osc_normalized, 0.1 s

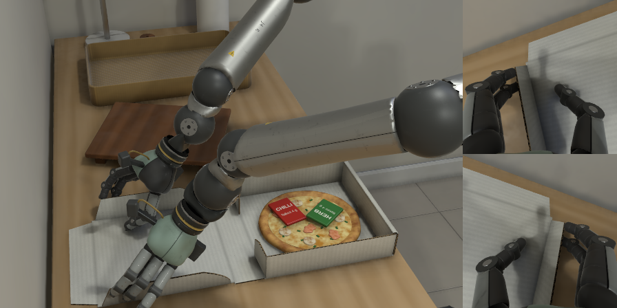R 813 -115 27, 64 1 -77, 29 -93 24, 50, tips 0 -32 144, 23 47 147, 0 36 146, -23 93 137. L 811 79 28, 63 -2 -77, -31 -92 -23, 53, tips 0 34 144, 23 -46 147, 0 -37 147, -23 -92 137. Base. Camera 817 842 791, -19 -81 -56, -97 23 -1

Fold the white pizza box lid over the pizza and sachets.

[0.000, 0.000, 0.000, 0.000, 0.000, 0.000, 0.10, 0.000, 0.000, 0.000, 0.000, 0.000, 0.000, 0.000, 0.000, 0.000, 0.000, 0.001, -0.010, 0.000, 0.000, 0.000, 0.000, 0.000, 0.000, 0.08, 0.000, 0.000, 0.000, 0.000, 0.000, 0.000, 0.000, 0.000, 0.000, 0.000, -0.012, -0.008, 0.000, 0.000, 0.000]
